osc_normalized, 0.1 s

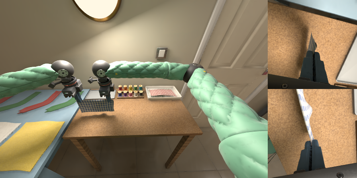R 578 142 146, 6 0 -100, 100 -1 6, 2. L 579 326 146, 5 0 -100, 100 0 5, 2. Base. Camera 150 2 531, 81 -3 -58, -4 -100 0

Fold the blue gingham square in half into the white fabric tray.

[0.010, -0.044, 0.030, -0.007, -0.030, 0.001, 1.00, 0.015, -0.045, 0.028, 0.005, -0.033, -0.003, 0.90, 0.000, 0.000, 0.000]
